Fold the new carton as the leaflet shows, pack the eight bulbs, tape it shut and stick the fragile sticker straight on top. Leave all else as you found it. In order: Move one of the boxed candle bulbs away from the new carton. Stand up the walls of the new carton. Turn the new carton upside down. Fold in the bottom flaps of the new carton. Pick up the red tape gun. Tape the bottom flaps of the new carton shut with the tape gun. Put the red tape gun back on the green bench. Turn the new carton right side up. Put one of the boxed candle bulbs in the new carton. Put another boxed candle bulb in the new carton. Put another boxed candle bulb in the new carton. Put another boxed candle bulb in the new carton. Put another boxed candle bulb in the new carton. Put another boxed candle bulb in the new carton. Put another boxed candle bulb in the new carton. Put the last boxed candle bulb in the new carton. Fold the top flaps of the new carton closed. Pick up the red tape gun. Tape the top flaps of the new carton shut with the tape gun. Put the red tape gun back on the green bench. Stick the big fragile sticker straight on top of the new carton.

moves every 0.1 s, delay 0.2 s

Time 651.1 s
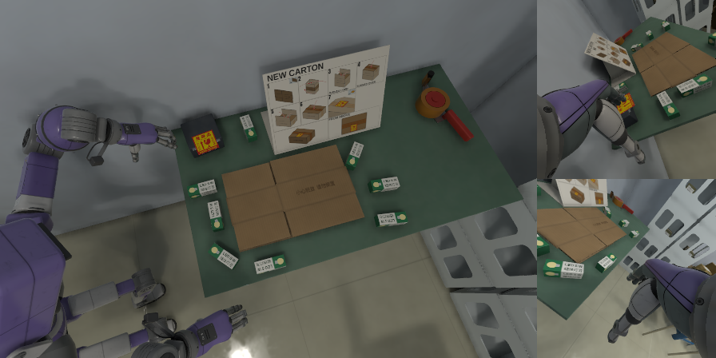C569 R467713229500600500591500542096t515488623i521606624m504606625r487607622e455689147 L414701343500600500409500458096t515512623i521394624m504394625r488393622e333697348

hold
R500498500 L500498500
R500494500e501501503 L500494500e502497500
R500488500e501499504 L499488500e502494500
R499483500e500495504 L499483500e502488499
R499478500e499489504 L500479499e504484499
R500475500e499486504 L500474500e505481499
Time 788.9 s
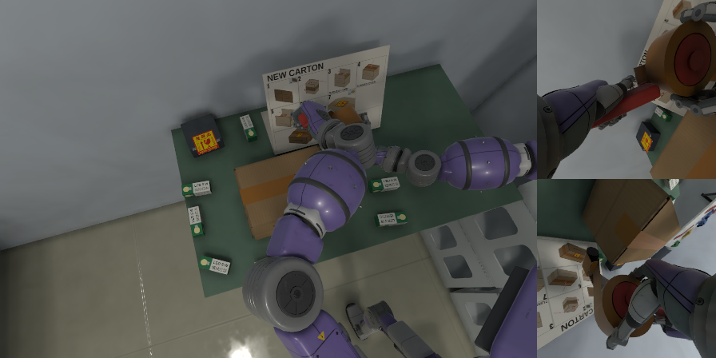C569 R548678348455500589423551461096t515480619i521610623m504603625r487598621e656637306 L515664341447584511503515401000t564404579i521465574m505464568r488461563e503616247

Rt501538506i500477506m500490501r500503500 L500499499
Rt502550504i499470506m500485501
Ri499469506m500484500r500498501
Rr500496501
Rr500495501
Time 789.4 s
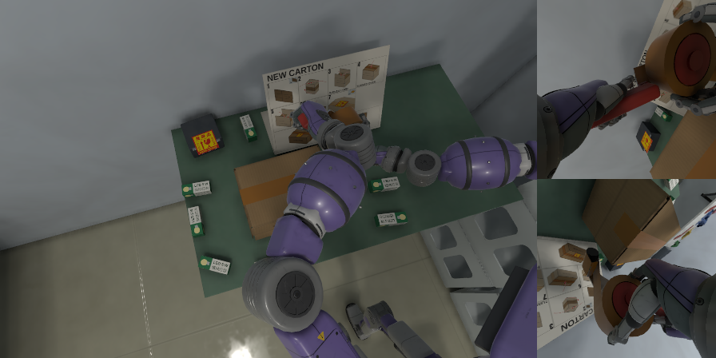C569 R548678348455500589423551461096t515486621i521609623m504602625r487599622e656637306 L515664341446584512503515401000t564404579i521465574m505464568r488461562e503616247

Rr501494500
hold
Rr501496500 L501500499500500500500i501500494m501498494r500498496
Rt501546502r500499500 Li500494505m500495507r500497508
Li501477521m500479531r500483531
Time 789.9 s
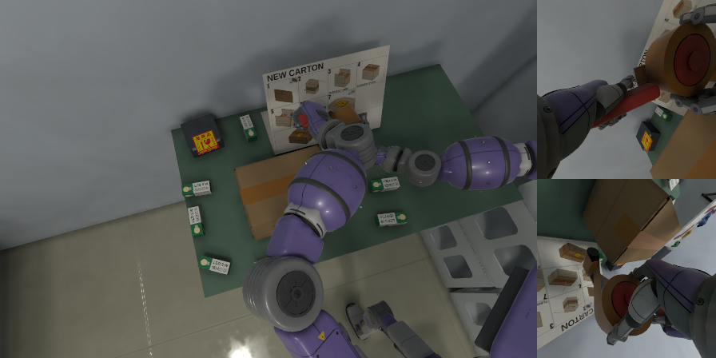C569 R548678348455500589423551462096t516485622i522611622m504604625r487598621e656637306 L515664341446583511504515401000t564404579i521465574m505464568r488462563e504616247

L500499500i502463526m500458540r499463541
Rt499544502i498467507m500481501r501496501 L499500500500501499500i502459522m500459532r499469531
Li501476510r499480512
Li500489504m500487503r499489503
Rt498544502r500493501 Lm500495501
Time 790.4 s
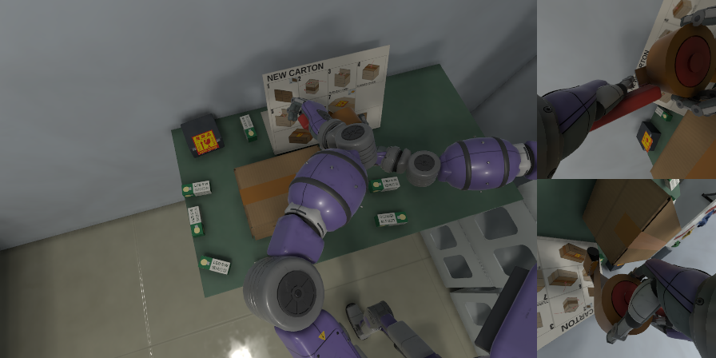C569 R548678348455500589423552461096t516486622i522611622m505604625r488599622e656637306 L515664341446583511503515401000t564404579i523422604m505421610r488429604e504616247

L501499500
L505492503
L509484506
L512477509
Rt497544502i498465507r501494501 L514474510
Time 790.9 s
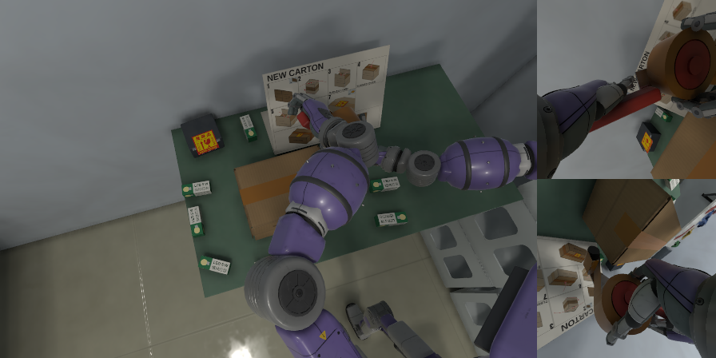C569 R548678349455500589423551462096t516485622i522612622m505605625r487599622e656637306 L517661343446584511503515401000t564404579i523420605m505416611r487422606e505615248

L515466512
L518458514e527485509
L518455515e532484510
L518457514
L511474508
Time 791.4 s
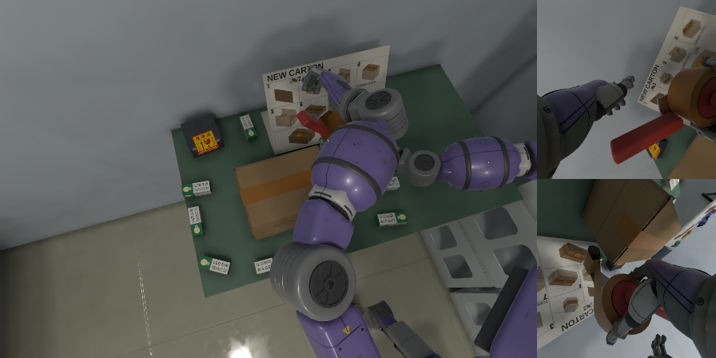C569 R548678349455500589423551461096t516485622i521612622m505605625r488599622e656637306 L525643349446584511503515401000t564404579i523420605m505416611r487422606e517609253

Rt496543502i498464507 L505488503
hold
L499500500
R504501499499501500500 L498502497500500499500
R523509497489505500500t495542502i499463507 L489509483500503496500
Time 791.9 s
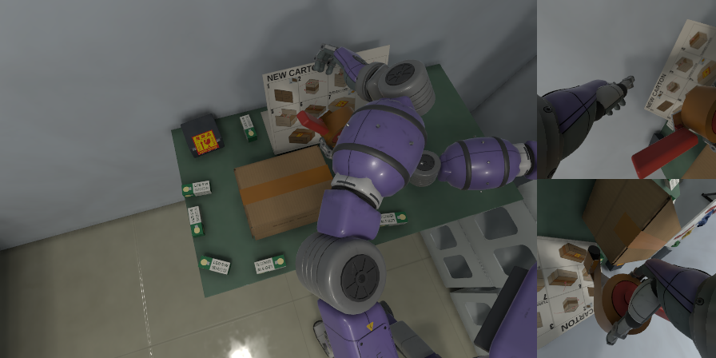C569 R548678348455500589423551461096t516485622i521612622m505605625r487599622e656637306 L528636352446584511503515401000t564404579i523420605m505416611r487422606e523607254

R543518495479510500500 L479517466500505493500
R555522493473512500500 L472521455500506490500e436503459
R556523492472513500500 L473522453500507489500e441507456
R557523494471513500500 L474523454499507489500
R557523496471513500500e531486481 L474523455499507490500
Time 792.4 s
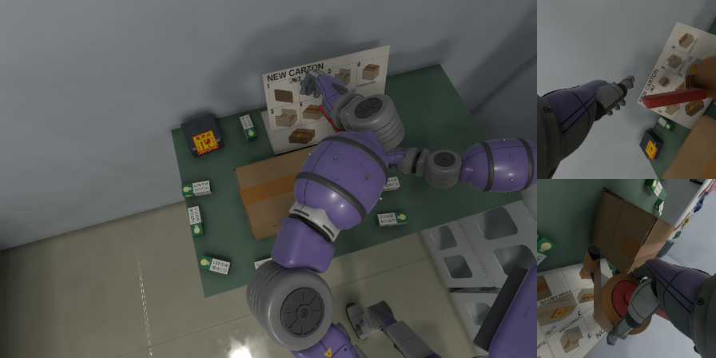C569 R569688346469531590417538459096t516485622i522612622m505605625r488599622e669632300 L519644336458589516496516401000t564404579i523420605m505416611r487422606e499609240

R554522497473513500500e528493482 L475522457499506490500
R549521496476512500500e524495484 L477520460499506491500
R547519497477511500500t495541502i498462507r501493501e522498484 L478518463499505492500
R546519498477511500500e524510484 L478519464499505492500
R545520498477511500500e524523483 L479520465499505492500
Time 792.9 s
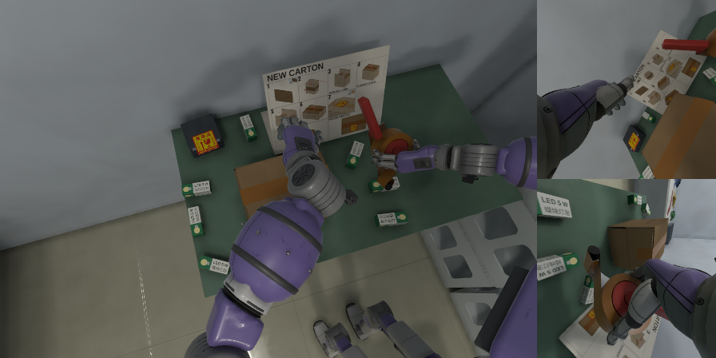C569 R596701344487569571409521463096t515485622i521612622m505605625r488599622e683628292 L507655315474595519488517402000t564404579i523420605m505416611r487422606e480618216

R549523496475511500500e525531481 L477522462499506491500
R553520497474512501500e520525483 L475518459500506490500
R558525497472513500500t496540502i499461507r502494501 L473523456499506490500
R557525498472513500500 L473523456499507490500
R557526499472514500500 L473523456499507490500
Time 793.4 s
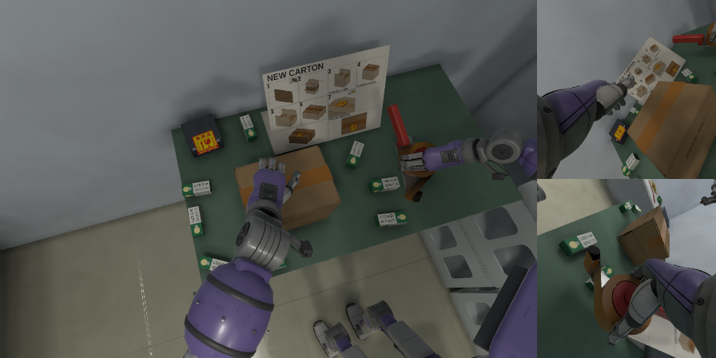C569 R623714341498594535403507476096t515485622i521612622m505605625r488600622e694640284 L496666295492597521481519404000t564404579i523420605m505416611r487422606e472631191

R553527499475513499500 L475521460499506491500
R534531499484508499500t497539503r501494501 L484513474499504494500
R514536499 L493505489
R500533500
R499526501t498539503i498460507 L500501501
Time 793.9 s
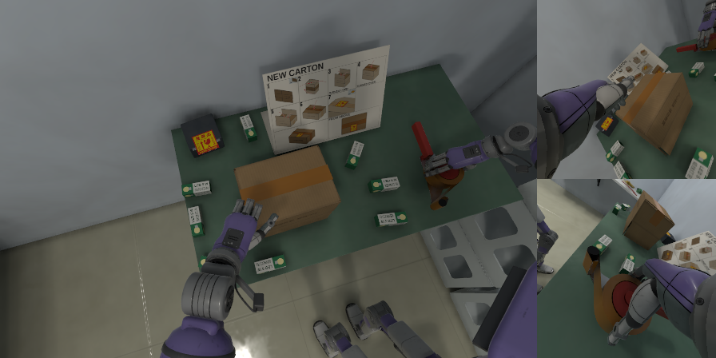C569 R644730339502600500400502491096t514485622i522612622m505605625r488600622e691646286 L487674278506598521475521406000t564404579i523420605m505416611r487422606e473639173

R499517500
R500510499t498530504i498470507m500485501r501496501
R500504500t499510503i499490504m500495501r500499500
R500500500500500500500t500499500i500501500m500501500r500501500
Ri500503499m500502500r500502500
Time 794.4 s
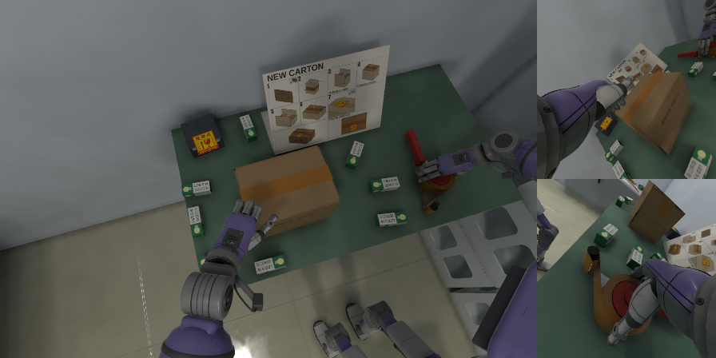C569 R644739339502600501400502491096t514483621i522611622m505605626r488600622e688649288 L487674279506598520475521406000t564404579i523420605m505416611r487422606e473639173

Rt500501500i500504498m500503499r500503500
R500500500t500501500i500504498m500503499r500503500
Rt500497499i500505497m500505497r500507498
Rt501492495i500507494m499510493r500512495
Rt501490493i500510491m499514490r500514492
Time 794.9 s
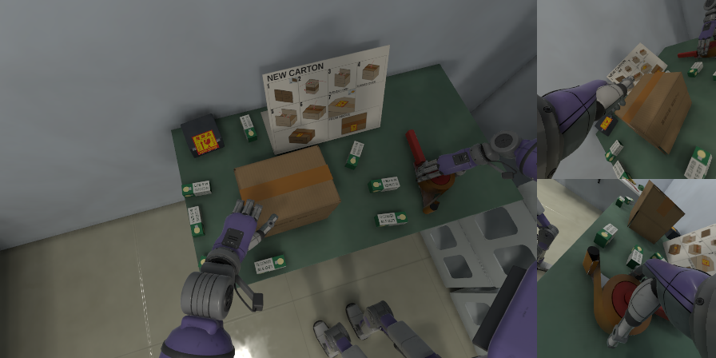C569 R644738340502600500400502491096t514481620i522616620m505609624r488604622e688649288 L487674279506598520475521406000t564404579i523420605m505416611r487422606e473638173

Rt502492494i500506494m499510493
Rt498497497i499501499r500509494
Rt500500499
R500499500
R500494500
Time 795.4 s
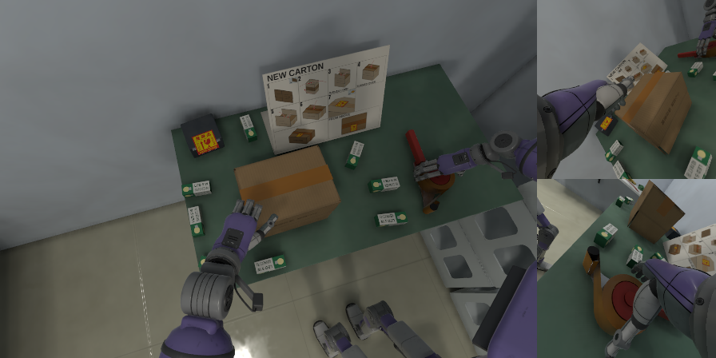C569 R644739339502600500400502491096t514472614i521622614m504622615r488621612e688649288 L487674279506598520475521406000t564404579i523420605m505416611r487422606e473639173

R500488500
R500485500
R500486500
R500491500
hold
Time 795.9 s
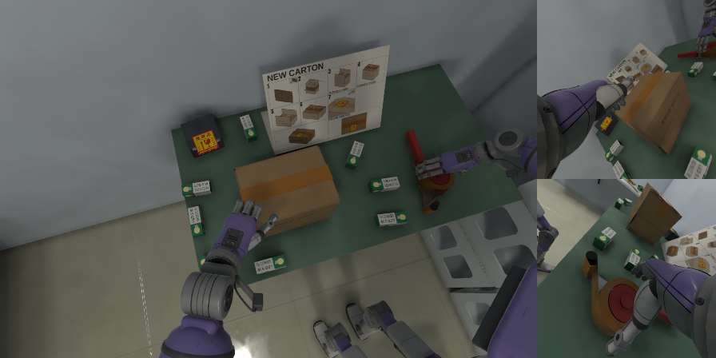C569 R644733339502600501400502491096t515474614i521621614m504622615r488622612e690647287 L487674279506598520475521406000t564404579i523420605m505416611r487422606e473638173

hold
hold
R500483500
R500466500
R500457500
R500461499
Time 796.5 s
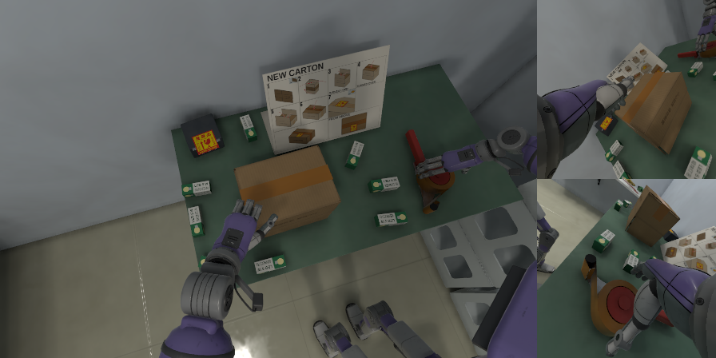C569 R644728340502600501400502491096t515474614i521621614m504622615r488622612e693645285 L487674279506598520475521406000t564404579i523420605m505416611r487422606e473638173

R500475500
R500490500
hold
hold
hold
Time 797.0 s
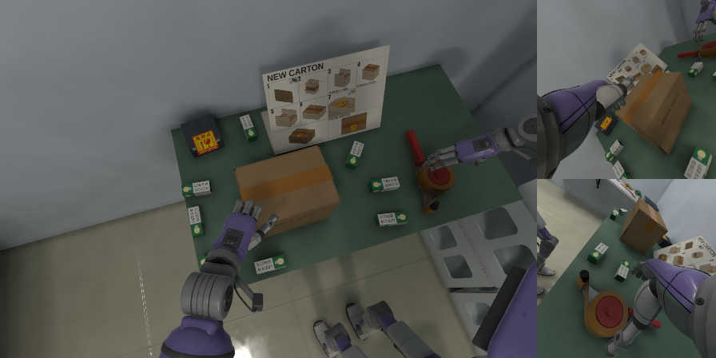C569 R644715339502600501400502491096t515474614i521621614m504622615r488622612e695643282 L487674279506598520475521406000t564404579i523420605m505416611r487422606e473639173

Lt499499500i500493504m500497502
Lt497496498i501472509m500480508r499490505
Lt494494497i503454504m500456506r498468509
Lt493494496i503449489m500447496r497448501
Lt493495497i503466484m500457487r497451490
Li501486489m500475485r498470486
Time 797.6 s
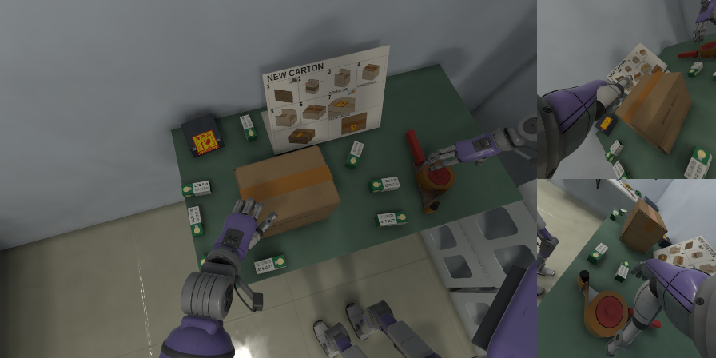C569 R644715339502600500400502491096t515474614i521621614m504622615r488622612e695643282 L487674279506598520475521406011t559399577i525373610m505373619r485389615e473638173

Li501495494m500489490r499488490
Lm500495494r499493493
Li500498498
Rt516509504i501504498m500502500 Lt501500500
Rt547536504i503510493m500508499r499504498
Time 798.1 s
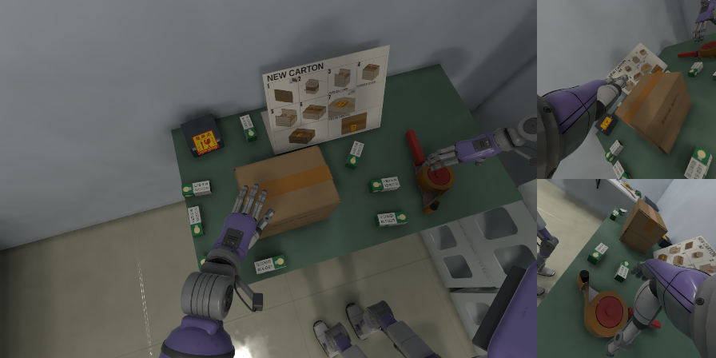C569 R644715339502600500400502491096t515474614i521621614m504622615r488622612e695643282 L487674279506598520475521406029t555396575i527357597m505347602r482356598e473638173

Rt563567491i505516488m500522494r497509496
Rt548590470m500527489r496518490 Lt501500500
Rt505593458i503509492m500518490r496518488
Rt482566465i502507494 Lt499500500
Rt474536483i501505495m501503497 Lt497499500
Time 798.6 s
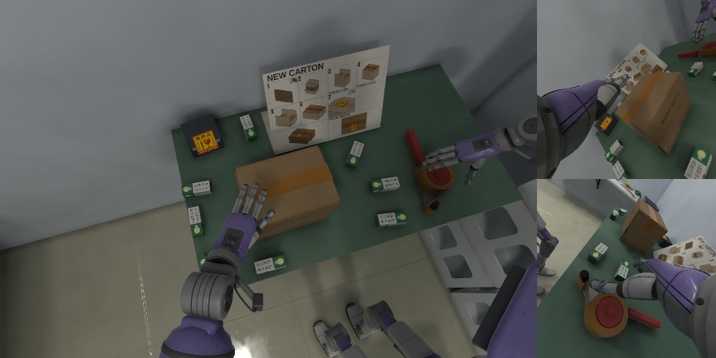C569 R644715339502600500400502491062t585567591i526638602m504650605r484640602e695643282 L487674279506598520475521406030t557397575i527357597m505347602r482355597e473639173

Rt485512496r499501498
R497500500499502501500t490504501i500502497m500502498 L500497500500499499500t499499500
R484495497494510503500t494502500i500502497 L499485502498493493500
R470491495488518505500t499501500 L498472504496487487500e499491506
R463488494484523506500t499501500 L497464505494484483500t498499500e498489508
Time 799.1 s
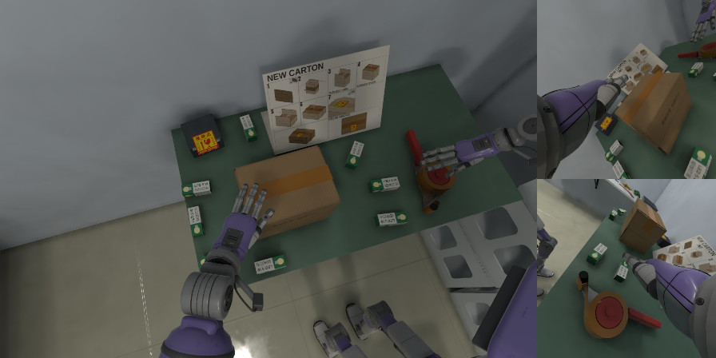C569 R641714339501600497400500497030t558603575i527642599m504653602r482644597e695643282 L487672279509598519479521404029t556396575i527357597m505347602r482355597e473638174

R461488493483524506500t498501500 L498463505494484482500t496499500e499489509
R463489492484524506500t499500500 L498467504494484483500e500491509
R463488492485525507500t501500500e500497500 L498467504494484483500t501500500e500489508
R463489492484524507500t500500499 L498471505494484483500t503501500
R462489492483525507500t499500500 L498473507494483483500
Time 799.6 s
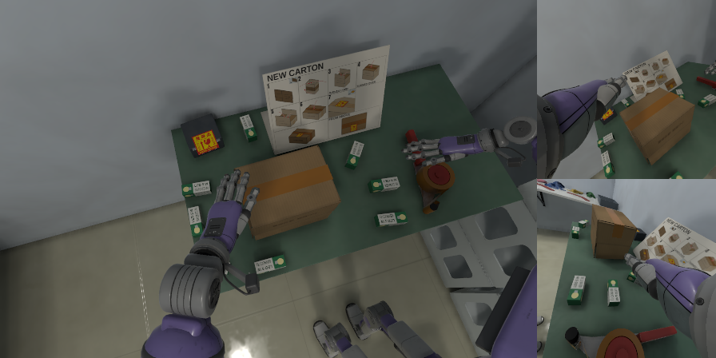C569 R621708334484595472408496539028t556604575i526641600m504653602r482645597e693641284 L487654281533593516512512401028t553395575i527357597m505347602r482355597e473633178

R463488492484524507500 L498475513495484483500
R463489491484524507500 L498479519495484483500
R463490491484525507500 L498497522494484483500
R464490491484525506500 L498516521494484483500
R465489491485523506500e494495506 L498526515495485484500
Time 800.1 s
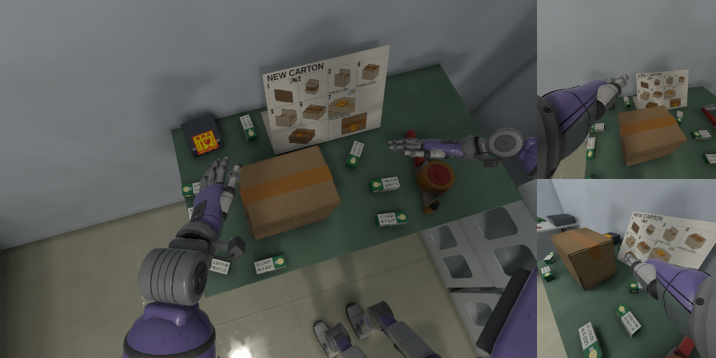C569 R601702329458581459434503575028t555604574i526641600m504653602r482645597e692640286 L487643289556581520542494409029t555396575i527357597m505347602r482355597e472628186

R465489491485522506500e490494509 L498525508495485485500e500505499
R469492491486521506500e490495509 L499524503495486486500e499504495
R471491492487519506500e489497509 L500522502496487487500
R472493491487519505500e489505509 L499528502496487487500
R469491492487520505500e490513509 L499529502496487486500
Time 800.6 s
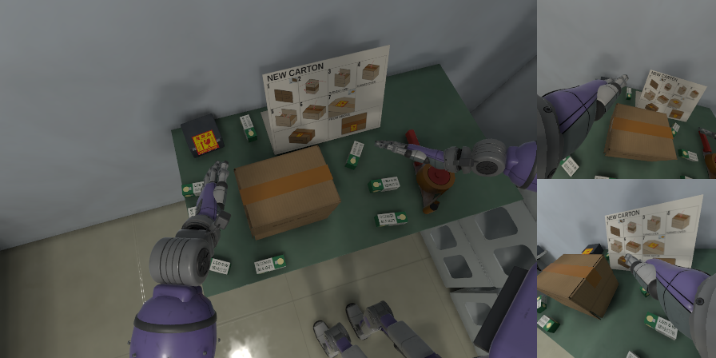C569 R583696324435565461464520591028t555604574i526641600m504653602r482645597e687637290 L487655293569566529559472424029t555396575i527357597m505347602r482355597e472631186

R467491491486522505500e487518511 L499533501495486485500
R466490491485524506500e481515514 L499535501495485484500
R464489491484525507500 L500537501494484484500
R462489490484525507500 L500538501494484483500
R461489489484525507500 L501539501495484483500
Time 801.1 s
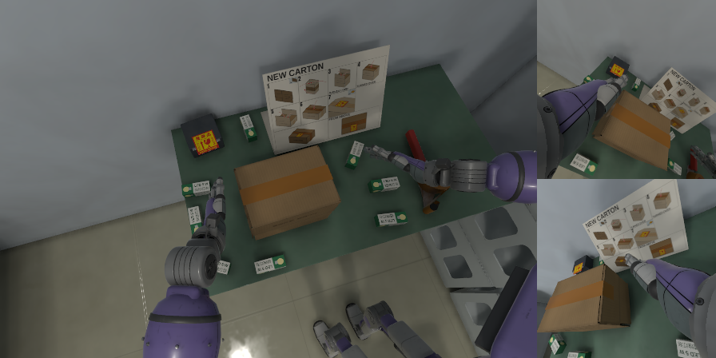C569 R566691320417550475498542591028t555604574i526641600m504653602r482645597e678644296 L486672295576549544565449444029t555396575i527357597m505347602r482355597e472635184

R462491488484525507500e458517519 L502538501500487487500
R464495488485524507500e456533514 L504535500508491494500
R470505489495517508500e463558502 L506533500515496500500
R478515492508510509500e475570489 L508531499520499504500
R488519494514505507500e487558484 L507524499518500505500
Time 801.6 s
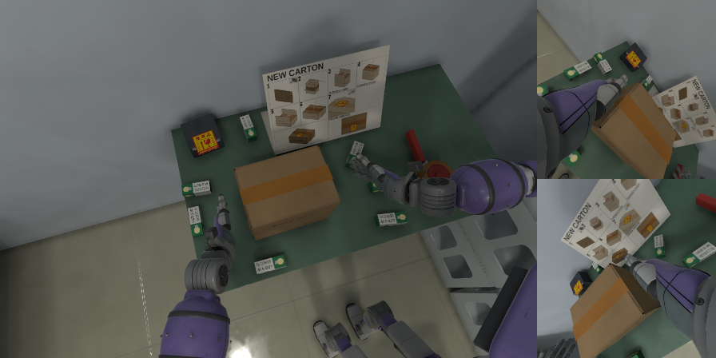C569 R546687314407536500524563574028t555604574i526641600m504653602r482645597e658658303 L488689296574531560565441452029t555396575i527357597m505347602r482355597e472642182

R494515496513502505500e496537486 L505515499512499504500
R497512497510500504500e500524489 L503509500508499503500
R498513498508500503500e501522488 L504509500507500502500
R498512498508500503500e501522488 L503510500507500502500
R497511498509500503500e500521487 L503509500507500502500
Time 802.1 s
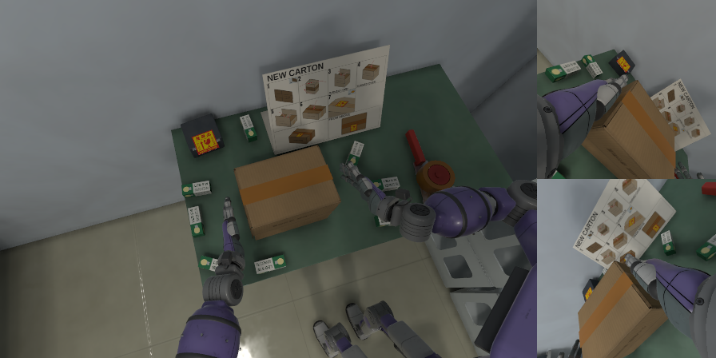C569 R543694313404526510523549584028t555604574i526641600m504653602r482645597e655679297 L491698296572522566568458441029t555396575i527357597m505347602r482355597e472649181

R497512498509500502500e500521486 L503510500507500502500
R497512498509500503500e500521484 L503510500508500502500
R498514497510500503500e501523482 L503512499508500502500
R497514497510500503500e501523481 L503511499508500502500
R497514497510500503500e500523480 L502511500509500502500
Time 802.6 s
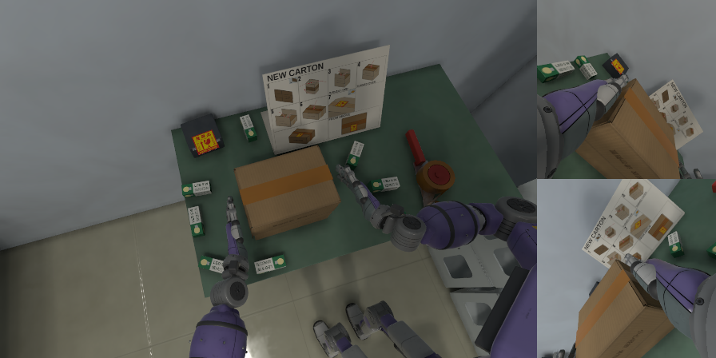C569 R541700312403519514520536591028t555604574i526641600m504653602r482645597e655690289 L493703296571517568570469435029t555396575i527357597m505347602r482355597e477667176

R497514498510500504500e499522479 L502511500509499502500
R496518497513501505500e499527472 L503515499511499503500
R495522496517501506500e495536456 L504518500515500504500
R494526495519500507500e490547432 L505524499516500505500
R497521496514500504500e490536441 L504517498512499503500
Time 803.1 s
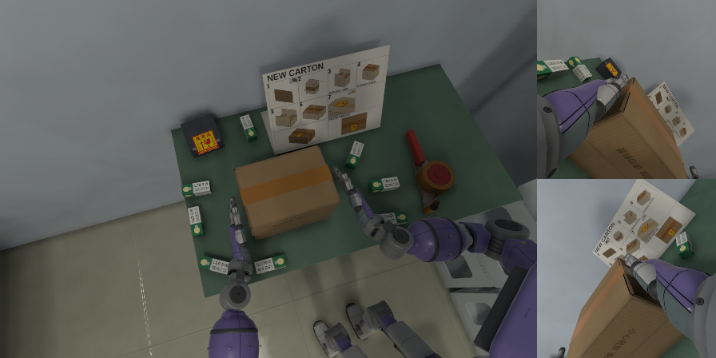C569 R539708311402508517519516597028t555604574i526641600m504653602r482645597e654703275 L494709296570508571571485431029t555396575i527357597m505347602r482355597e494694173

R501510498e495515471 L501505499
Re498503493
hold
hold
R500500500
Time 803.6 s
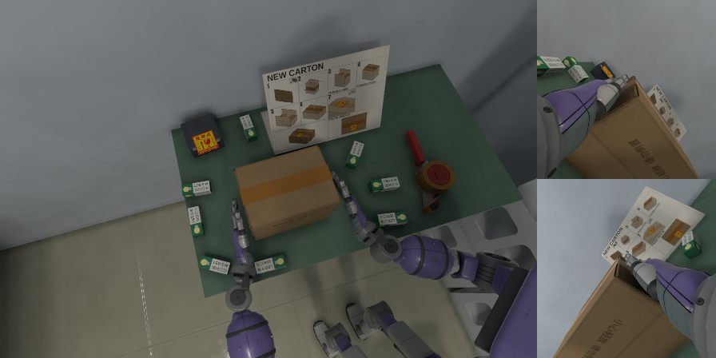C569 R538713310402503518518505598029t555604574i526641600m504653602r482645597e652712260 L495714296570502572572495430029t555396575i527357597m505347602r482355597e506705176

R498500499 L501500501
R494500499 L502500503
R491500498500501500500e489505492 L504500503500501500500
R490500498e488507489 L506500503
R492500497e489506490 L508500502
R492500497e491505491 L508500502
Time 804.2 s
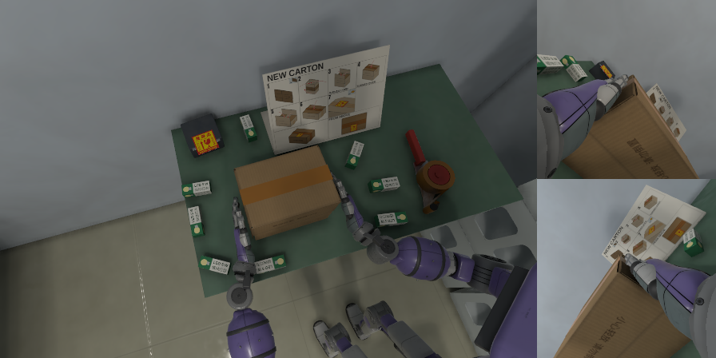C569 R535713309402502519519505598029t555604575i526641600m504653602r482645597e648714257 L496714297570502571571495430029t555396575i527357597m505347602r482355597e506705176

R494495498499500500500e492503493 L506496502499500500500
R495487499497500499500t502500500e494501497 L505487502497500499500m500501502
R496480499494500498500i501502497e494500502 L505480503493501499500t501500500
R495479499491500497500t500501500i501502497e494498508 L505480503490501498500m500501501
R494482498489499496500t499500500e493496514 L505483503489502497500
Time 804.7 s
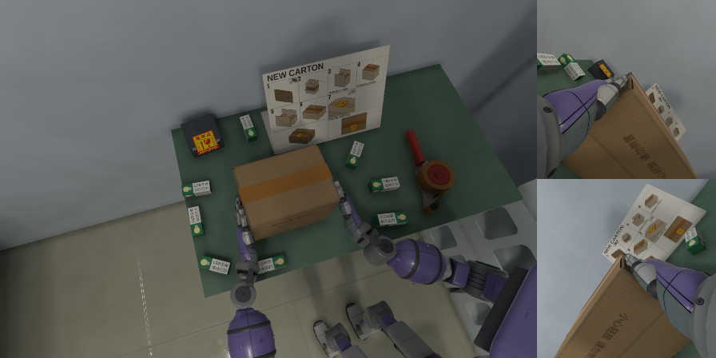C569 R534709309402504520520509598029t556604574i526642598m504653602r482645597e646715255 L498709298570505571571490431029t555396574i526356596m505346602r482355597e498699174

R494483499488499496500t501499500i501502496e492494518 L505483502488502497500t502501500
R494486498489499496500t500500501e491494517 L506486503489502497500t502501501m500501502r501501502
R494489498491499497500i502502496 L504491500491501498500r501502503
R494492498493499497500t498500501i502502496 L504494500492501498500t501501501i501502502m500502503
R493492498493499497500t500499501i501502495 L503494500492501499500t502502501r501503503
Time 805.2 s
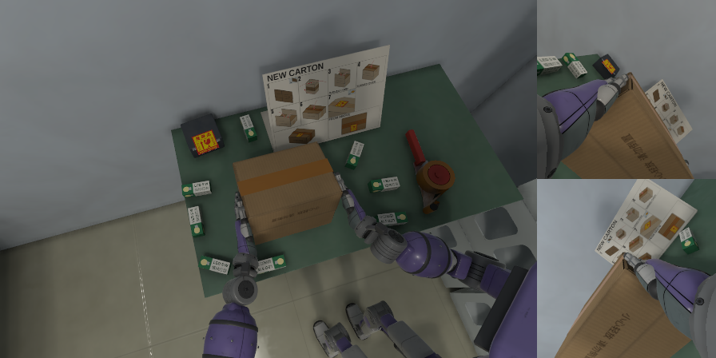C569 R533702309402513518521526594029t557604574i527643597m504653602r482645597e644713261 L498702299571513569569473433030t556396574i526356596m504345601r482354596e478670178

R493491499493499497500t499499501i501503494 L503493501492501499500t501501501
R494492499493500497500t499500501i500504493 L503493502492501499500m500502502
R494492499492500496500t501499501i500503495 L504494503492501498500
R494493500491499496500i499502498 L503494503491502498500
R494492501491499496500t500500501e487492514 L503493503490502498500r500502502
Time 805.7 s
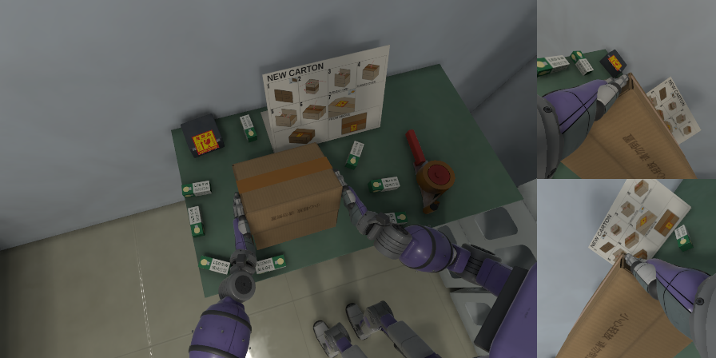C569 R533698310403519516522538590030t555604574i528645595m504653602r482645597e640711266 L497698299572519567568461438030t556396574i527357597m504346602r483355597e472651184

R494493501491500496500t499500501i500501499e486492514 L503492504490502499500i500501501
R494492501490500496500i500499501 L503492505490501498500
R494494501488499496500t501499501 L503493505489501498500t500501501
R494494502487499495500 L503492506488502497500i500501502e505463524
R493494503487499495500t502499500i500498502e483487518 L502493507486502497500e505477517
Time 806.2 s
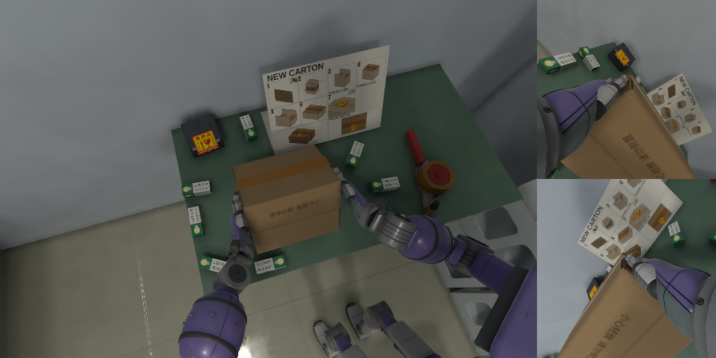C569 R532695311404527512525552582030t554604575i527645595m504653601r482645597e634708271 L496695300573527563566447446030t556396574i527357597m504346602r482355597e472634192

R492495505484500494500e480484520 L501495508482502496500e504488516
R492497506480499493500i500499501e476483518 L499497510478501496500t500500501i500501501m500503503e504494519
R491500507478499493500e475482517 L498499513477501496500t499500500e504497525
R491503508478499493500t500500501e482477523 L499502513478502495500t501500500r500502502e505503529
R491506509478499493500r500499502e489472526 L500505514478502494500m501501501r500501502e506507534
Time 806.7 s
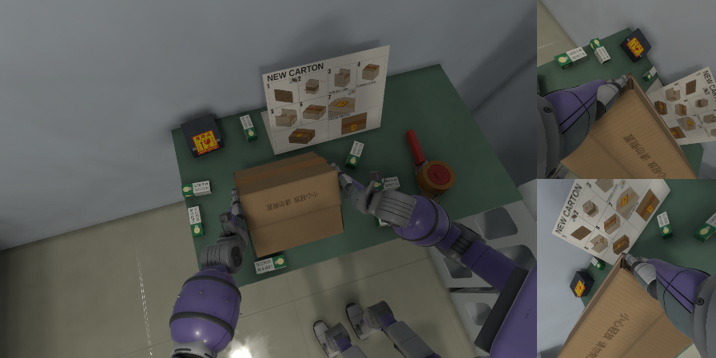C569 R530694314407538502531572562029t555604574i527644597m504654601r482645597e625701280 L494694303577538552560428465029t554396575i527357597m504347603r482356598e473627201

R492509510478499493500t501500501r500500501e489473523 L500509514478501494500i500501501e508511538
R492512510478499493500e489475519 L500512515478501494500t502501500e511515542
R492516510478499493500t499500500e489475518 L500517515478501494500t502501500e516518547
R492519511478500494500t496501500e486477514 L500519516478502494500m500502502
R493522512479500494500t500500501 L500522516478502494500i499501501r500503503
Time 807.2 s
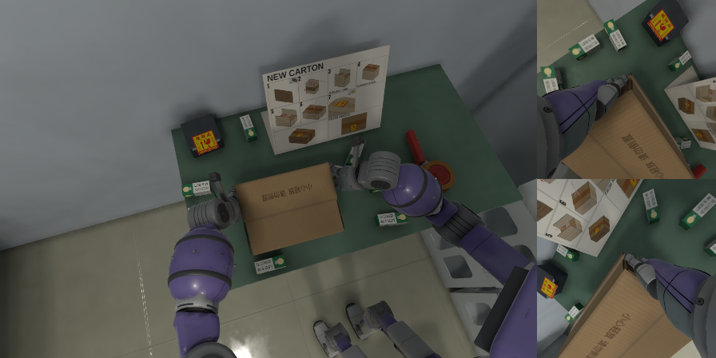C569 R527699319412546486540586531030t556604574i527644597m504653601r482645598e620689290 L491700309582546535551414496029t555396574i527357597m505347602r483355597e478634220

R494523508484499495500t498501501 L502522512484501495500m500502502e528528545
R496522504490499497500t503499501 L503522508490501497500m500502503r500502502e523528531
R502515499498500500500t501499501 L499515500499501499500m500501502r499501501
R509507497506500501500t502499501 L495507494507501501500m500502502
R511506494516500503500t501499500 L494505489516500504500i500500499m500501501
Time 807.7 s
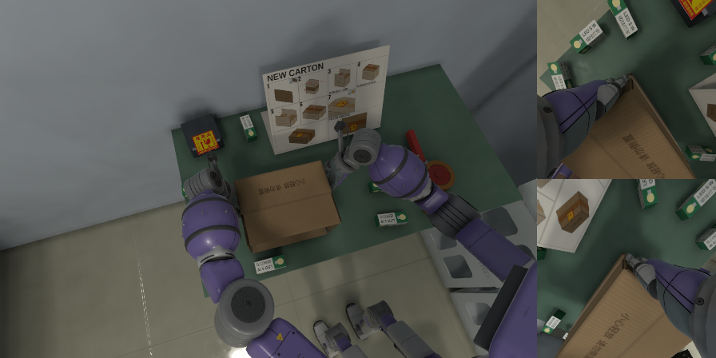C569 R527710323415546476546589510030t556604574i527644597m504653601r482645598e616685291 L490710313585547522545412516029t556396574i526357598m505347603r483356598e488645238

R508508491524500506500 L497508488523500506500t499500500i500499499m500499499r500499499
R505510488528500507500t499501499e529530480 L501509488527500507500m500498498
R504511487529500508500 L503510487529500507500
R503512487529500508500t499501500 L504511487530499507500e484510451
R503511488529500508500t501500500 L504512487530499507500e489515457
